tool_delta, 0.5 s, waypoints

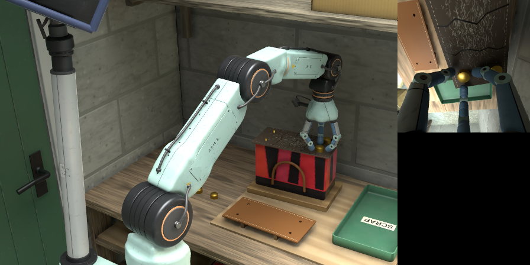R 326 781 1493, 0 100 0, 95 0 31, 38, tips 0 -27 146, 23 13 146, -23 14 147. Base. Camera 990, -2 44 90, 100 5 0

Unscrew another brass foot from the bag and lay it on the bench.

R500500500499500634501t500500500i500500500m500500499
